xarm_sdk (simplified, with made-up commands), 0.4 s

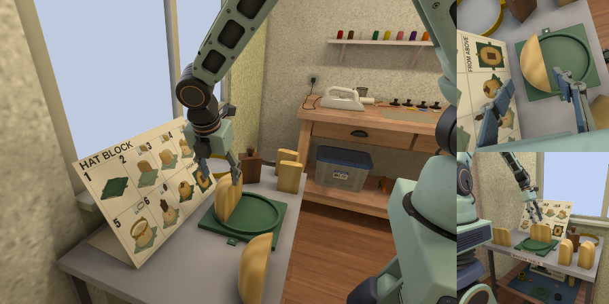R 497 -68 155, 2 -40 -91, -100 -3 -1, 77. Base. Camera 249 442 496, 36 -83 -43, -91 -41 2
arm.set_servo_cartesian([497.0, -67.6, 155.4, -179.6, -23.8, -88.2])
arm.set_gripper_position(477)
base.move(0.0, 0.0, 0.0)

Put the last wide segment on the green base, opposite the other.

arm.set_servo_cartesian([480.5, -55.0, 171.0, -180.0, -18.6, -87.4])
arm.set_gripper_position(563)
base.move(-0.1, 0.0, 0.0)
